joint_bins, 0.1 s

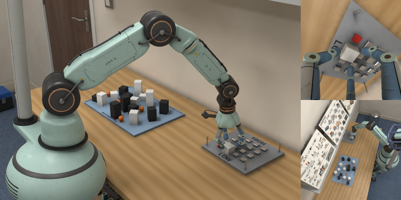R joints 23 51 84 9 34 -28, 558 -230 59, 13 0 -99, 99 -2 13, 52, tips 0 -34 146, 30 17 146, -30 17 146. Torso joints 315. Base. Camera -468 -1102 897, 54 72 -44, 79 -61 -3

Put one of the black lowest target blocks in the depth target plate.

124 119 133 126 133 132 96 128 128 128 128 128 128 128 128 128 128 128 128 128
